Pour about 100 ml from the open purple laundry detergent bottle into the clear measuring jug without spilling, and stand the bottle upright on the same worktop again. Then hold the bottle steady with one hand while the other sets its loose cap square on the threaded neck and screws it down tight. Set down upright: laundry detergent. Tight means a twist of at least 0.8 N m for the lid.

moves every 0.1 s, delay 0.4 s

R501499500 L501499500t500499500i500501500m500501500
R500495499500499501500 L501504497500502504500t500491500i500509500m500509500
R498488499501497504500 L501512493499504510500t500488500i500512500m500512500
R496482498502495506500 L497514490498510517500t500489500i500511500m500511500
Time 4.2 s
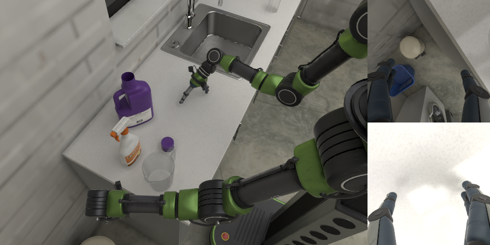C556 R523750461486599503581510557126t500425646i512574647m488574647e613687416 L456750320488599506594510531126t500575645i512426647m488426647e531677305

R495477497502494507500 L489508488497515524500t500489500i500511500m500511500
R493472496503492509500 L478492490496522528500t500496501i500503501m500503501
R491468496503491510500 L469476493495527529500t500488501i500509501m500509501
R490464496504490512500 L463460499494531528500t500499500i500500499m500500499
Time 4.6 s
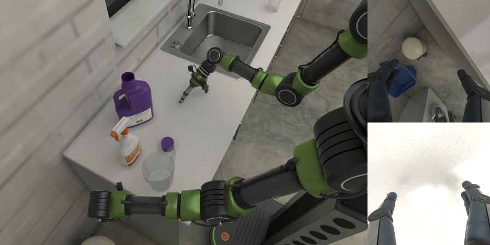C556 R523749461484599503580511559126t500425646i512574647m488574647e613687416 L456753319482598506595515529113t500566646i512436647m488436647e533678305

R488462496504489513500 L460448506493533526500t500491500i500508500m500508500
R488460495504488513500 L461439512492535524500t500502499i500499499m500499499
R487459495504487514500 L464433517491536522500t500494499i500505500m500505500
R487459494504487515500 L469430522490537520500t500504499i500498499m500498499
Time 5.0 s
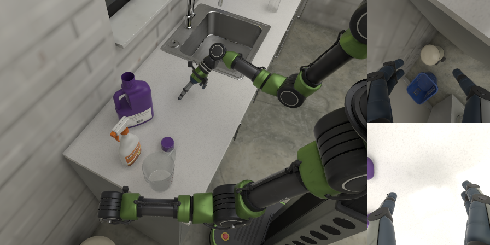C556 R520740459474597504573516566126t500425646i512574647m488574647e615688415 L448750316457589511590543505094t500556647i512444648m488444648e542682305

R487460495504487515500 L474429526489538518500
R487461494505487515500 L481430531487539517500i500497500m500497500
R486462495505487515500 L487432535487539515500
R486463495505487515500 L493434538486539513500
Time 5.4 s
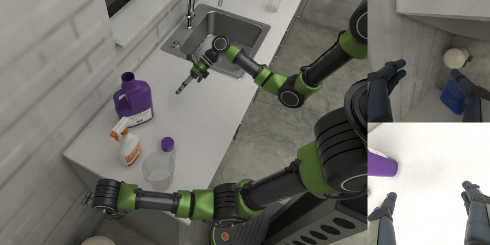C556 R515727458460591505561523576126t500425646i512574647m488574647e616688414 L435731320441577525571564469088t500552646i512447647m488447647e542682305

R486464495504486515500 L500437541485539512500
R487465495504486515500 L506442543485539511500
R487466495504486515500 L512447545484539510500
R487467495505487515500 L518452546484540508500
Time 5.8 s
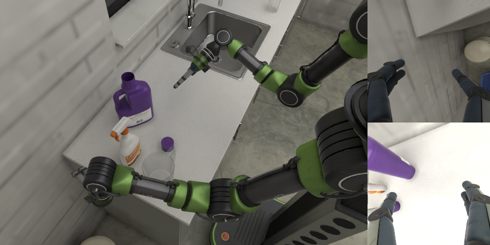C556 R510714456445583503545527585126t500425646i512574647m488574647e615688415 L428708331442570541537568436095t500556645i512445647m488445647e538680308

R486468495505487515500 L524457546483540507500
R486469495505487515500 L529462545483540506500
R486471495504487515500 L532467545483539506500
R486472495504487515500 L536472544483539506500
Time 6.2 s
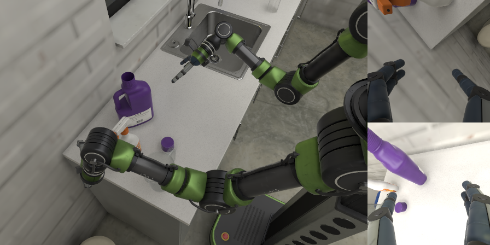C556 R505703455432573497527528592126t500425646i512574647m488574647e613687418 L430690345453572552497557418095t500556645i512444647m488444647e533677313

R486472495504487515500 L539477544483539505500
R486473495504487515500 L542482542482540505500
R486474495505486515500 L544486541482540505500
R489480496504489513500 L537491531485532504500
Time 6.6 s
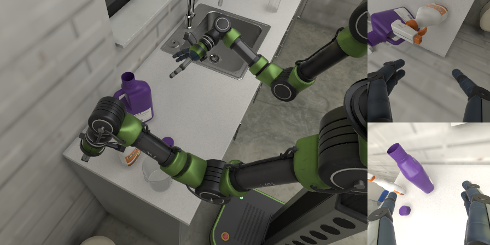C556 R500693453422561491509526596126t500425646i512574647m488574647e610685420 L439678359472579554457539419095t500556645i512444647m488444647e531675319

R493487497 L524495519491520502500
R498494498
hold
L502499499
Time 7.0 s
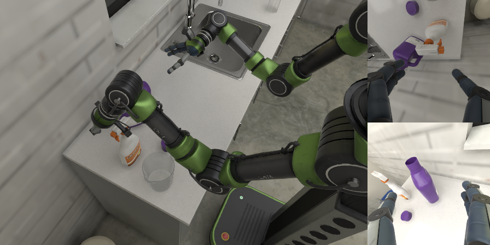C556 R494684452414547480489520597126t500425646i512574647m488574647e604683425 L455673374490589544421520443095t500556645i512444647m488444647e533674328

hold
hold
hold
hold
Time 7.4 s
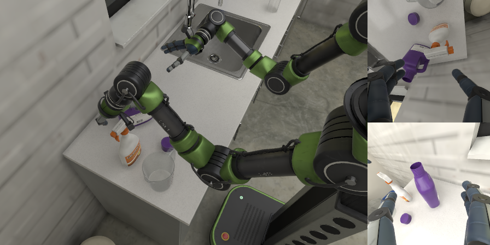C556 R494682451413545479486519597126t500425646i512574647m488574647e603682426 L457672376493591542416517448095t500556645i512444647m488445647e534674329

R502499499 L502499499
hold
hold
hold
R500498499500499501500 L504499501499502500500
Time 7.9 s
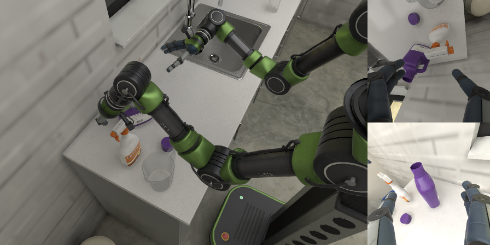C556 R494682451413545479486519597126t500425646i512574647m488574647e603682426 L457672376493591542416517448095t500556645i512444647m488445647e534674329

R496492498502496505500 L516499510494512502500
R491486497503492509500 L531499521489524503500
R488482496504489512500 L542500529485533504500
R487481496504488513500 L548502531483537505500
R487481496504488513500 L550505531482539505500
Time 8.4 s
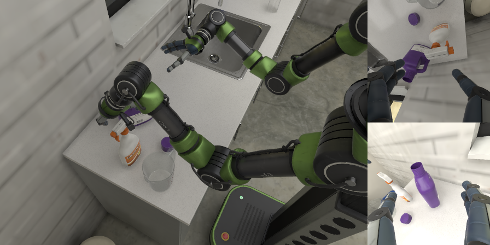C556 R494682451413544478486519597126t500425646i512574647m488574647e604682426 L458672376493591542416517449095t500556645i512444647m488445647e534674329

R488482495504489513500 L550507529482539505500
R489484495504490511500 L548509525483538505500
R491486495503491510500 L545510522484535505500
R492489496503493508500 L538509517487529505500
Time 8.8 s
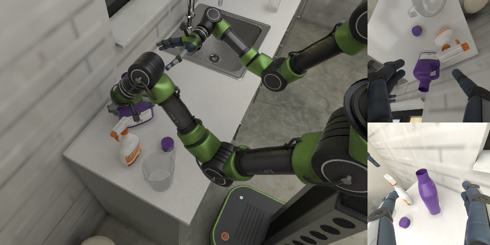C556 R489677450411534470472512595126t500425646i512574647m488574647e598679430 L471673385501596527402507479095t500556645i512445647m488445647e540676335

R494490496502494507500 L530507513490523504500
R496493497 L519505508494514502500
R498496498501498503500
L504500500499503500500
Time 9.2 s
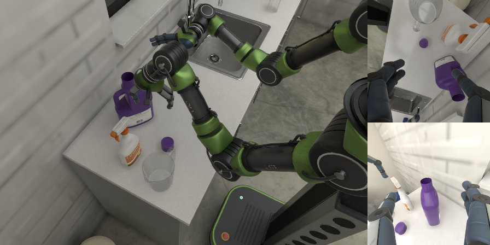C556 R486672449411525461461504592126t500425646i512574647m488574647e594675433 L486676392502600507402500520095t500556645i512445647m488445647e548678338

hold
hold
hold
hold
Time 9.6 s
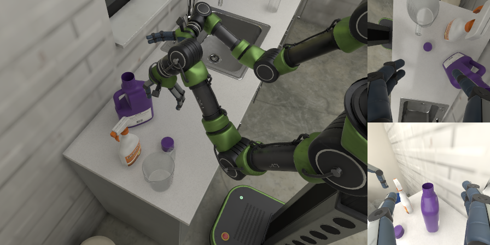C556 R484670448412521458457500590126t500425646i512574647m488574647e592674434 L492678395500600500406500535095t500556645i512445647m488445647e551678339

hold
R500499498
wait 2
R501500498 L500501498
R501503498e498503501 L500504498e499504500
R501509498e498508501 L501509498e499509500
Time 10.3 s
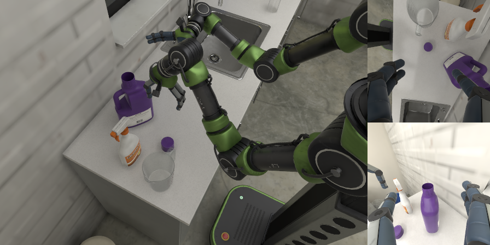C556 R484670448412520458457500590126t500425646i512574647m488574647e592674434 L492678395500600500407500536095t500556645i512445647m488445647e551678339

R501515499e498515502 L501515499e499516501
R501521499e498521502 L501521499e499522501
R501527499e498525501 L501527499e499526500
R501532499e499527501 L501533499e501529498
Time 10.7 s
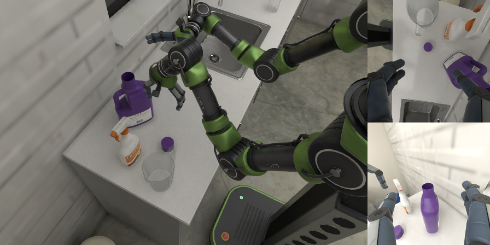C556 R484670448412520458457500590126t500425646i512574647m488574647e592674434 L492678395500600500407500536095t500556645i512445647m488445647e551679339

R501533498e499527501 L501533499e501529498
R501530498e498526501 L501531498e500528499
R501526498e498526501 L501527498e499527500
R501525499e498526502 L501526498e498527501
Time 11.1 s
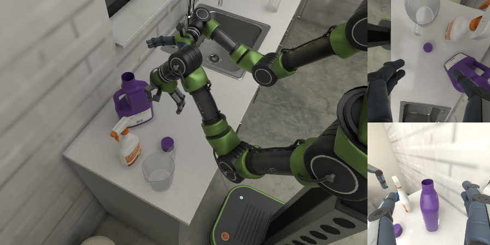C556 R484677448412520458457500590126t500425646i512574647m488574647e592681434 L492684395500600500407500536095t500556645i512445647m488445647e551685339

R501526499e498526502 L501527499e498527501
R501526499e498526502 L500526499e498527501
R501527499e498526501 L500527499e499527500
R501526499e498526501 L501526499e499527501
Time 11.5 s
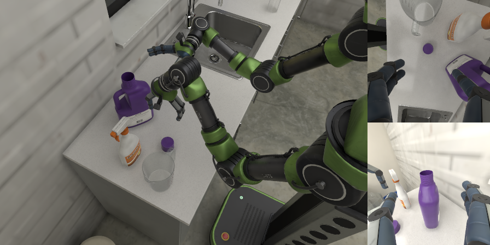C556 R484688448412520458457500590126t500425646i512574647m488574647e592692433 L492696395500600500407500536095t500556645i512445647m488445647e551696338

R501528498e498526501 L501528499e499527500
R501527498e498526501 L501527499e499527500
R501526498e498525501 L501526499e499527501
R501526499e498525502 L501526499e499527500
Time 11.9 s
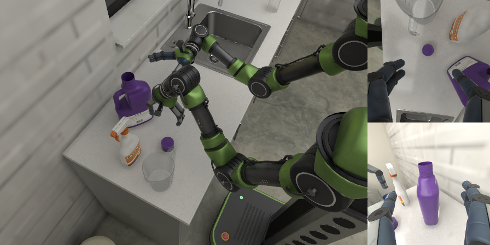C556 R484697448412520458457500590126t500425646i512574647m488574647e592701434 L492704395500600500407500536095t500556645i512445647m488445647e551705338

R501525499e498525502 L501525499e498526501
R501525499e498525502 L501526499e499526501
R501525499e498525502 L500526498e499526500
R500525499e498525501 L500526498e499526500
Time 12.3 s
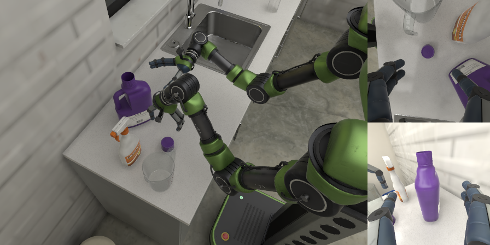C556 R484705448412520458457500590126t500425646i512574647m488574647e592707433 L492712395500600500407500536095t500556645i512445647m488445647e551712338

R500526499e498525501 L500526498e499526500
R500526499e498525501 L501526499e499526501
R501526499e498526501 L501526499e499526501
R501526499e498526501 L501526499e499527501
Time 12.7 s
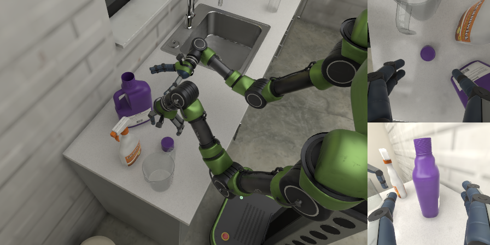C556 R484713448412520458457500590126t500425646i512574647m488574647e592716433 L492721395500600500407500536095t500556645i512445647m488445647e551720338

R501524499e498526501 L501524499e498526502
R501520498e497526502 L501520499e496525503
R501514498e497520502 L501515499e496520503
R501508498
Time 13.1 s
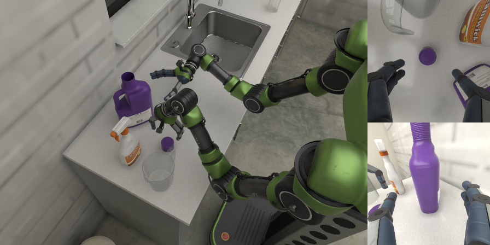C556 R484722448412520458457500590126t500425646i512574647m488574647e592724434 L492729395500600500407500536095t500556645i512445647m488445647e551729338

hold
R501501499
hold
hold
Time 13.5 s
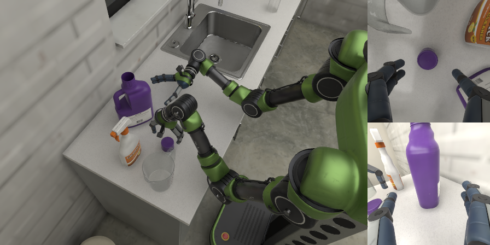C556 R484729448412520458457500590126t500425646i512574647m488574647e592733434 L492737395500600500407500536095t500556645i512445647m488445647e551737338

hold
R492502494499500502500t500502500i500498500m500498500 L500504498t500497500i500502500m500502500
R483504487497500505500t500510500i500495500m500495500 L501508497t500495500i500505500m500505500
R471507479496501508500t500505500 L501513496t500495500
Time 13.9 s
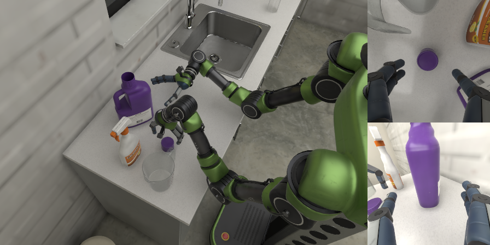C556 R484730448412520458457500590126t500425646i512574647m488574647e592734434 L492737395500600500407500536095t500556645i512445647m488445647e551738339

R462509475495501510500t500504500i500496500m500496500 L502516496t500496500i500505500m500505500
R455510472495501510500t500503500i500496500m500496500 L502517497t500496500i500502500m500502500
R452510472496501508500i500496500m500496500 L501517498t500491500i500506500m500506500
R455508475498501506500i500498500m500498500 L501516498t500498500i500502500m500502500
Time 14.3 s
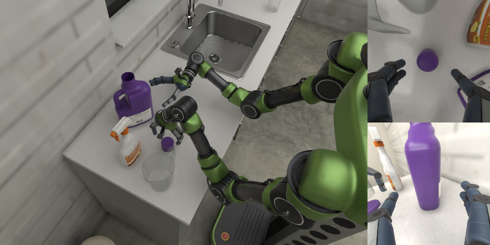C556 R481730446411517457457500590122t500431646i512570647m488570647e591734433 L492739395500600500407500536089t500553645i512447647m488447647e551739338

R461505479t500510502i500493502m500493502 L501515498t500502500i500501500m500501500
R471503484t500502500i500499500m500499500 L501512498t500504500i500498500m500498500
R479501488t500507501i500494501m500494501 L501511499
R486500491t500498499i500502499m500502499 L501510499i500499500m500499500
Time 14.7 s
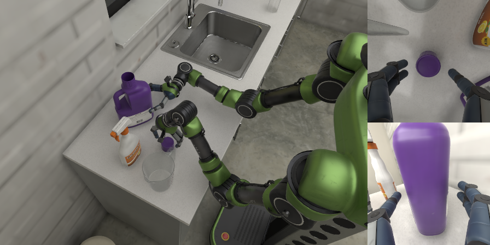C556 R466734438410506457457500590113t500435646i512565647m488565647e584730432 L492744394500600500407500536078t500547645i512452647m488452647e553740335

R489499493t500495499 L501510499
R493499495
Rt500495499i500502499m500502499
R500499499t500497499
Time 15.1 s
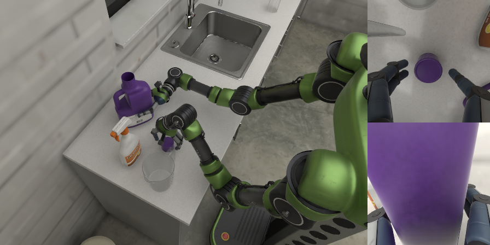C556 R457735433409504458458500591104t500440647i512561648m488561648e576724432 L492749394500600500407500536081t500550645i512451647m488451647e555742333

R502499500
L501500500
R502499500
Rt500501500
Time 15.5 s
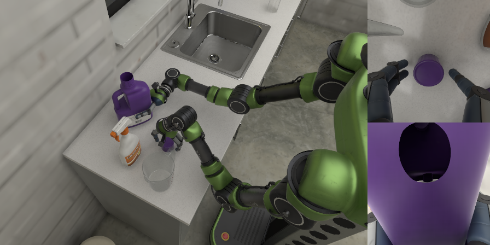C556 R454735432409504458458500591112t500434646i512564647m488564647e574722431 L493751393500600500407500536081t500550645i512451647m488451647e556742332

hold
Rt500502500 L501499499
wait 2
Rt500505500i500496500m500496500 Lt500496500i500504500m500504500
Rt500506500i500495500m500495500 Lt500495500i500505500m500505500
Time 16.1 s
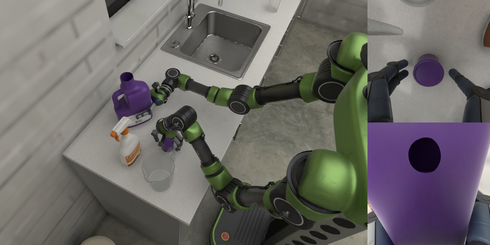C556 R455735432409504458458500591113t500434645i512564647m488564647e574722431 L493751394500600500407500536081t500550645i512451647m488451647e556742332

Rt500506500i500495500m500495500 Lt500495500
Rt500506500i500495500m500495500 Lt500495500i500505500m500505500
Rt500506500i500495500m500495500 Lt500495500i500505500m500505500
Rt500506500i500495500m500495500 Lt500495500i500505500m500505500
Rt500506500i500495500m500495500 Lt500495500i500505500m500505500
Rt500501500i500495500m500495500 Lt500495500i500505500m500505500
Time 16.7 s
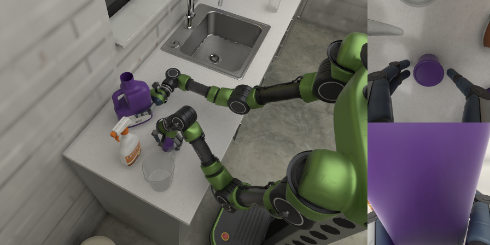C556 R455735432409504458458500591102t500441645i512559647m488559647e574722431 L493751394500600500407500536073t500545645i512455647m488455647e556742332

Ri500495500m500495500 Lt500495500i500505500m500505500
Ri500495500m500495500 Lt500495500i500505500m500505500
Rt500507501 Lt500495500i500505500m500505500
Rt500518500i500490501m500490501 Lt500495500i500505500m500505500
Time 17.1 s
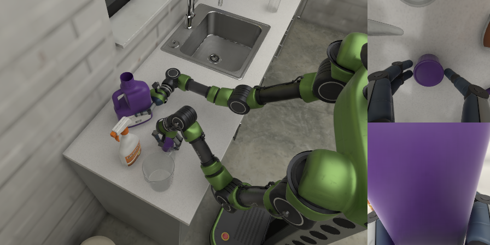C556 R455735432409504458458500591090t500447645i512554646m488554646e574722431 L493751394500600500407500536061t500539645i512461647m488461647e556742332

Rt500528498i500483500m500483500 Lt500496499i500503499m500503499
Rt500528497i500480499m500480499 Lt500487497i500510498m500509498
Rt500528497i500478499m500478499 Lt500478493i500517496m500516496
Lt500476493i500519496m500519496
Lt500476493i500520496m500520496
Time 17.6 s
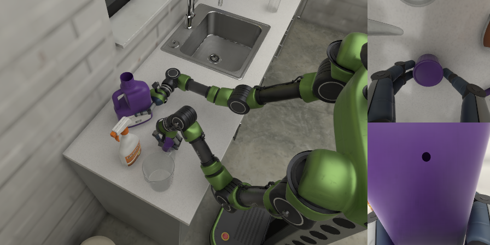C556 R455735432409504458458500591087t500448645i512551646m488551646e574722431 L493751394500600500407500536052t500535646i512465647m488466647e556742332

Li500521495
hold
Lm500520495
hold
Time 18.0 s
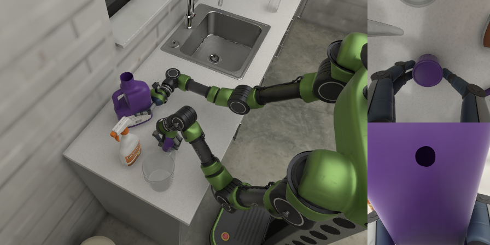C556 R455735432409504458458500591085t500449645i512551646m488551646e574722431 L493751393500600500407500536049t500532645i512466646m488466646e556742332

hold
hold
hold
L500500500
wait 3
L501499500
R501497500 L501497500
R501492500e498492501 L501493500e499493501
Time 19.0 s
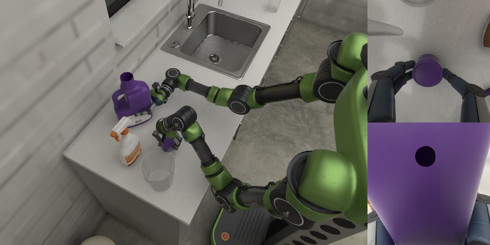C556 R455735432409504458458500591085t500449645i512551646m488551646e574722431 L492751394500600500407500536049t500532645i512466646m488467646e556742332

R501486500e498485501 L501487500e499487501
R501478500e498477501 L501480499e499480500
R501469499e497472501 L502474499e499475500
R502462498e497470501 L503468498e498472501
R503457497e498470501 L503465498e497470503
R502458498e498469501 L502466498e497470503
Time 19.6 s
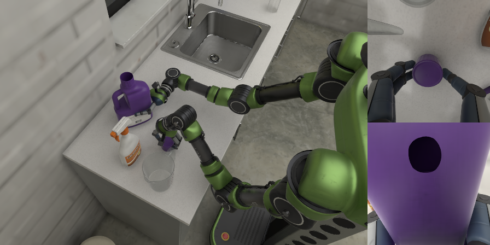C556 R454734433409505458458500591085t500449645i512551646m488551646e574720431 L492749394500600500407500536049t500532645i512466646m488467646e556739333

R501462499e497469501 L501468499e497470502
R501466499e497469502 L501470499e498471502
R501469499e497469502 L501472499e498472501
R502469499e497470501 L501473499e499472500
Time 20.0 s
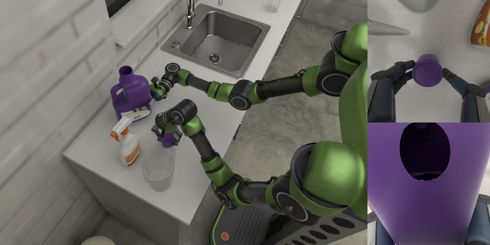C556 R454725432409504458458500591085t500449645i512551646m488551646e574714431 L492740394500600500407500536049t500532645i512466646m488467646e556733333

R503469499e497469501 L502472499e499472501
R503467499e498469501 L502471499e498471501
R502467499e497469501 L502471499e498471501
R502468498e497469501 L502472499e498472501
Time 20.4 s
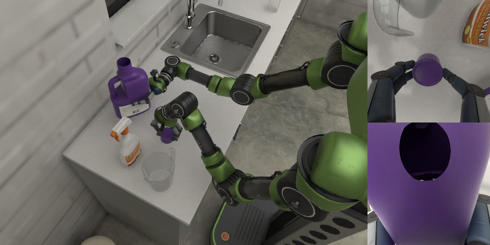C556 R454714433409504458458500591085t500449645i512551646m488551646e574702431 L492730394500600500407500536048t500532645i512466646m488467646e555722333

R502470498e497469501 L501473499e499472500
R502469498e497468501 L501472499e499471500
R502468499e497467502 L502471498e498470501
R502466499e497468502 L502470498e498470501
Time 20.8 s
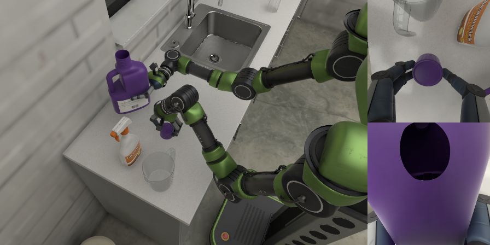C556 R454706433409504458458500591085t500449645i512551646m488551646e575696431 L492722394500600500407500536048t500532645i512466646m488467646e555715333

R502466499e497468502 L502470498e498471501
R502467499e497469502 L502470499e498471501
R502468498e497469502 L502471499e498471501
R502469498e497469502 L502472499e498471501
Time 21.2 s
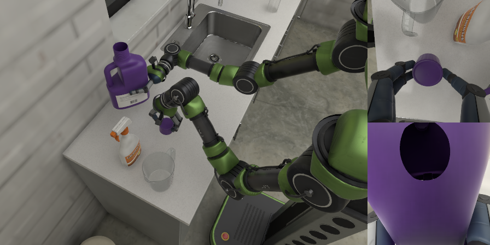C556 R454697432409504458458500591085t500449645i512551646m488551646e575687431 L492713394500600500407500536048t500532645i512466646m488467646e555706333

R502470498e497469502 L502472499e499471501
R502469499e497469502 L502472499e498471501
R503468499e497469502 L502471499e498472501
R503468499e497469502 L502472498e498472501
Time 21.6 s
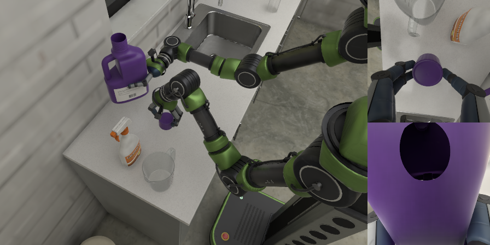C556 R454688433409504458458500591085t500449645i512551646m488551646e574678431 L492704394500600500407500536048t500532645i512466646m488467646e555697333

R503471498e497469502 L502474498e499472500
R502476498e496469502 L502479498e500474498
R502482498e495475502 L501485499e500480499
hold
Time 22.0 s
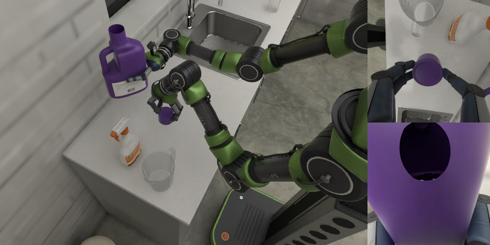C556 R454679433409504458458500591085t500449645i512551646m488551646e574669431 L492695394500600500407500536048t500532645i512466646m488467646e556688333

hold
hold
hold
R510494501502502501500 L506499494500498500500
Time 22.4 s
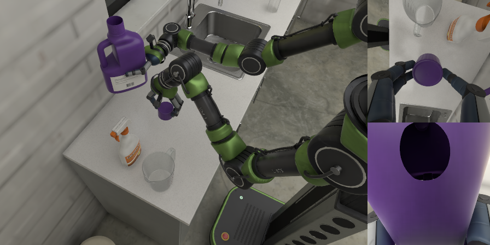C556 R454672432409504458458500591085t500449645i512551646m488551646e574661431 L492688394500600500407500536048t500532645i512466646m488467646e556680332

R520494503505505501500 L510502489500495500500
R531494506508507501500 L514505483500492500500
R540493508511509501500 L518507479500490500500
R546494508514511502500 L521509474500488500500
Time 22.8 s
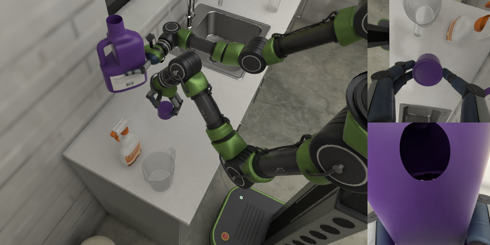C556 R454672433409504458458500591085t500449645i512551646m488551646e574660431 L492688394500600500407500536048t500532645i512466646m488467646e556679332

R550498506516513502500 L523511471500487500500
R551502502517515502500 L523514468500485500500
R550506497518515502500 L524515467500484500500
R547511491518515502500 L524517466500484500500
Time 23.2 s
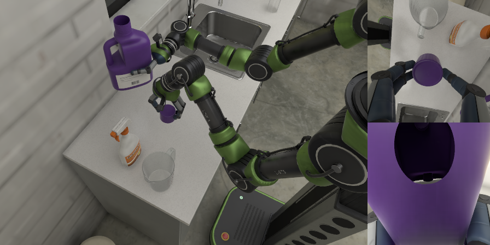C556 R461672435407507464464493593085t500449645i512551646m488551647e583668428 L495689390500600500404500529048t500532645i512466646m488467646e559681329

R544516485519515502500 L524517466500484500500
R541523477519515502500 L524518467500484500500
R537529469519515502500 L524519467500483500500
R532535462518514502500 L524520467499483500500
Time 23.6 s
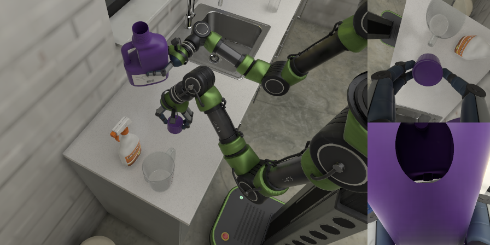C556 R477674436403511481478476595085t500449645i512551646m488551647e601679420 L502694381500600500401500514048t500532645i512466646m488467646e566684321

R526539457517513502500 L523521467499483500500
R521541454516512502500 L522522467499484500500
R517543452515511502500 L521523468500484500500
R514543452515510501500 L521524468500484500500
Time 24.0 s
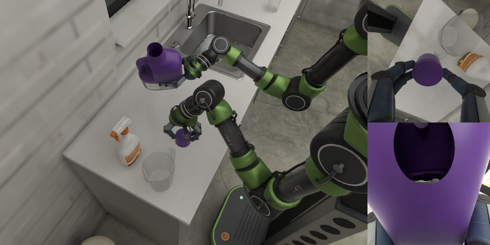C556 R490682431401512500494457590085t500449645i512550647m488550647e619686407 L509700370500600500400500496048t500532645i512466646m488467646e574687312

R513544452515510501500 L521524469500483500500
R513544453517510500500i500481499m500481499 L521525469500483500500t500478494
R513542456519509500500 L520526470499484500500
R512534464521507499500 L519527470499484500500
